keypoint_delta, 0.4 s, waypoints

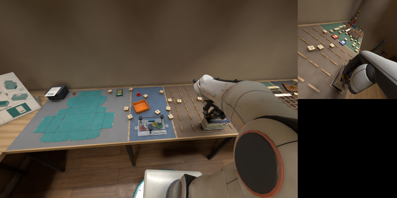R 382 556 432, -1 100 2, 99 0 12, 14, tips 22 46 177, 34 82 178, 8 81 178, -14 58 84, -30 58 76. Base. Camera 1433, 0 69 72, 100 0 0

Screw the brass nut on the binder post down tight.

R501499500522501515483501480t500515496i498493498m500494497r499501496l500501497 B500500500
